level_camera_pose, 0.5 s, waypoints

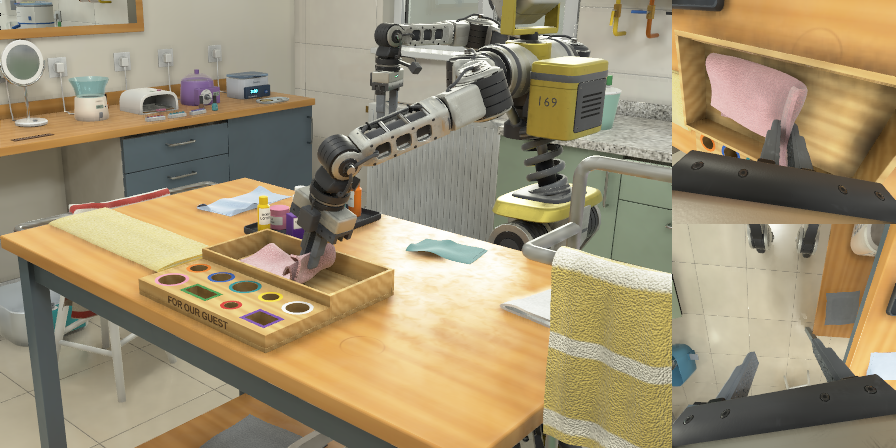R 138 370 2081, 0 100 -1, -42 -1 -91, 75. L -43 492 1318, -25 94 23, 69 34 -64, 10. Base. Camera 553, 0 31 95, 100 -1 0
R535593770500600499458499409075 L489623579475594523569534436010 B500500500

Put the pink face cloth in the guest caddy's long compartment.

L495628575471592526568539438006
